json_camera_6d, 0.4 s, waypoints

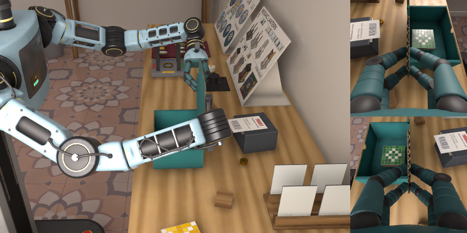R 84 48 1087, -1 12 99, 100 -2 2, 0, tips 19 -6 130, 19 6 131, -19 6 131, -19 -6 131. L 75 -106 1327, 2 95 -32, -100 2 -2, 0, tips 19 6 130, 19 -7 130, -19 -6 130, -19 6 130. Base. Camera 766, -1 -85 -53
{"right": {"position": [0.084, 0.048, 1.087], "rotation": [-0.023, -0.993, 0.116, 1.000, -0.021, 0.017], "gripper": 0.000, "thumb": [0.019, -0.006, 0.130], "index": [0.019, 0.006, 0.131], "middle": [-0.019, 0.006, 0.131], "ring": [-0.019, -0.006, 0.131]}, "left": {"position": [0.075, -0.106, 1.327], "rotation": [0.011, -0.325, -0.946, -1.000, 0.020, -0.018], "gripper": 0.000, "thumb": [0.019, 0.006, 0.130], "index": [0.019, -0.007, 0.130], "middle": [-0.019, -0.006, 0.130], "ring": [-0.019, 0.006, 0.130]}, "base": [0.000, 0.000, 0.000]}

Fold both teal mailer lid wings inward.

{"right": {"position": [0.078, 0.048, 1.086], "rotation": [0.082, -0.990, 0.112, 0.990, 0.068, -0.122], "gripper": 0.000, "thumb": [0.019, 0.020, 0.114], "index": [0.019, -0.029, 0.102], "middle": [-0.019, -0.029, 0.102], "ring": [-0.019, 0.029, 0.103]}, "left": {"position": [0.069, -0.105, 1.327], "rotation": [0.118, -0.331, -0.936, -0.981, 0.108, -0.162], "gripper": 0.000, "thumb": [0.019, -0.018, 0.114], "index": [0.019, 0.030, 0.102], "middle": [-0.019, 0.030, 0.102], "ring": [-0.019, -0.029, 0.103]}, "base": [0.000, 0.000, 0.000]}
